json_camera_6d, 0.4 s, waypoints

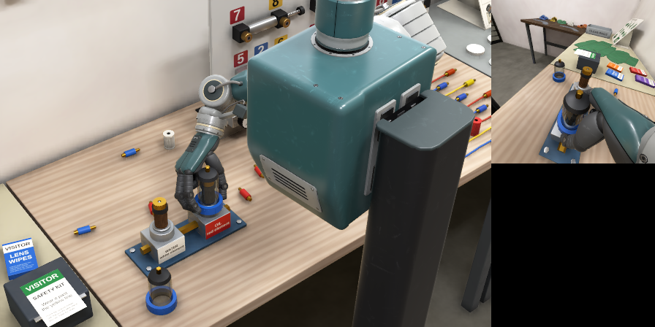R -77 76 1585, 27 92 29, -79 38 -48, 53, tips 16 13 125, 24 81 125, 6 81 125, -10 40 65, -21 39 59. Base. Camera 1136, 1 -78 -63
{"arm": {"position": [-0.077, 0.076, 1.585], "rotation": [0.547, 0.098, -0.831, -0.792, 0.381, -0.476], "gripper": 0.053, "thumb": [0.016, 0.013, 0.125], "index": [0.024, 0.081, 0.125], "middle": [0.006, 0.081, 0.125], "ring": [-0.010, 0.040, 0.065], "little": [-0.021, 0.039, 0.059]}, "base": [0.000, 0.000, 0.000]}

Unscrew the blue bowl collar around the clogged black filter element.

{"arm": {"position": [-0.078, 0.077, 1.583], "rotation": [0.892, -0.332, -0.307, -0.034, 0.628, -0.778], "gripper": 0.035, "thumb": [0.018, 0.054, 0.112], "index": [0.022, 0.058, 0.121], "middle": [0.005, 0.058, 0.118], "ring": [-0.010, 0.040, 0.061], "little": [-0.020, 0.039, 0.054]}, "base": [-0.001, -0.001, 0.000]}
